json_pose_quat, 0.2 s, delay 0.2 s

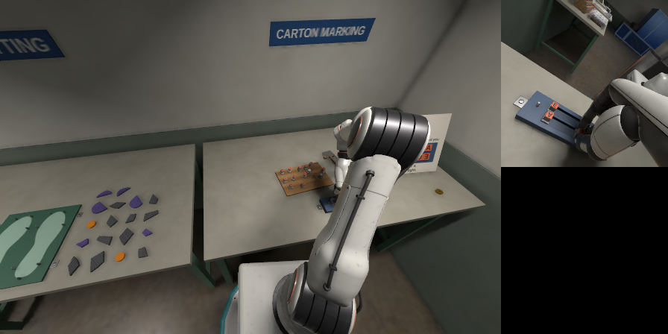R 441 -286 47, -1 0 -100, -100 -6 1, 1, tips 20 49 176, 23 78 178, 9 64 89, -15 61 80, -31 59 72. Base. Camera 21 152 729, 67 -3 -74, -5 -100 0
{"arm": {"position": [0.441, -0.286, 0.047], "rotation": [0.001, 0.728, -0.685, -0.003], "gripper": 0.001, "thumb": [0.020, 0.049, 0.176], "index": [0.023, 0.078, 0.178], "middle": [0.009, 0.064, 0.089], "ring": [-0.015, 0.061, 0.080], "little": [-0.031, 0.059, 0.072]}, "base": [0.000, 0.000, 0.000]}

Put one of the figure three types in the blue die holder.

{"arm": {"position": [0.440, -0.281, 0.047], "gripper": 0.000, "thumb": [0.021, 0.058, 0.173], "index": [0.025, 0.070, 0.175], "ring": [-0.015, 0.061, 0.079]}}
